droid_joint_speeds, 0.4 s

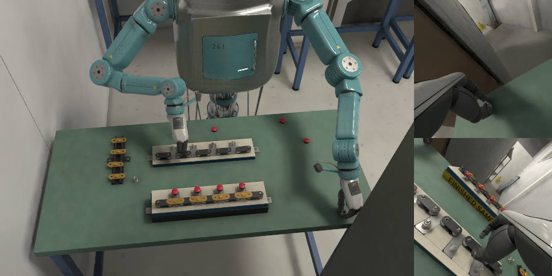R joints 26 48 -49 133 14 -84 60, 397 -197 63, 3 -1 -100, 100 1 3, 16, tips 15 25 125, 15 68 126, 7 44 74. L joints 70 26 -78 44 47 -45 47, 675 310 17, 1 0 -100, -97 -26 -1, 3, tips 16 -33 124, 16 -58 126, 7 -45 63. Torso joints 370. Base. Camera 1254 -188 1170, -63 6 -78, 10 100 -1

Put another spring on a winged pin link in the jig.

[0.10, -0.01, 0.06, 0.10, 0.11, -0.17, -0.03, 0.84, 0.000, 0.000, 0.000, 0.000, 0.000, 0.000, 0.000, 0.000, 0.000, 0.00, 0.00, 0.00, 0.00, 0.00, 0.00, 0.00, 1.00, 0.000, 0.000, 0.000, 0.000, 0.000, 0.000, 0.000, 0.000, 0.000, 0.000, 0.000, 0.000, 0.000]
